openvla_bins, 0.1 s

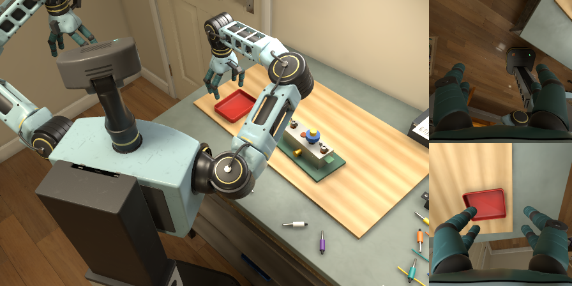R 36 -182 1333, 10 66 75, -82 48 -32, 76, tips 19 -46 131, 19 46 131, -19 46 131, -19 -46 131. L -403 -267 1206, 9 66 74, 94 18 -27, 112, tips 19 66 131, 19 -66 131, -19 -66 131, -19 66 131. Base. Camera 1033, -9 -66 -75

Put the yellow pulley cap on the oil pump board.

128 128 128 128 128 128 173 128 128 128 128 128 128 128 128 128 128 128 128 128 128 128 128 128 128 255 128 128 128 128 128 128 128 128 128 128 128 128 128 124 122
